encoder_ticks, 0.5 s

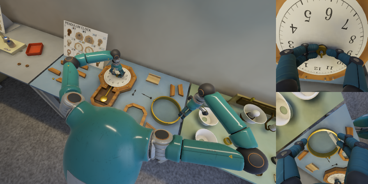R joints 83 111 -42 128 115 -92 -103, 352 -348 198, 0 1 -100, -85 53 0, 80, tips 0 -49 145, 12 48 146, -12 48 146. L joints 90 66 -62 94 -94 89 146, 544 243 46, 1 1 -100, -12 99 0, 18, tips 0 19 129, 12 -16 131, -12 -18 131. Torso joints 407. Base. Camera -109 -154 907, 55 16 -82, 38 -92 7
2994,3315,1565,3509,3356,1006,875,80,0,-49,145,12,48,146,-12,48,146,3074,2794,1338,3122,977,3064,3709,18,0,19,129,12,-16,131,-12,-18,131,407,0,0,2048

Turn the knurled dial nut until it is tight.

2998,3317,1568,3508,3359,1003,874,80,0,-50,145,12,49,146,-12,48,146,3094,2800,1317,3121,989,3053,2995,3,0,13,127,12,-10,128,-12,-12,128,405,0,0,2048
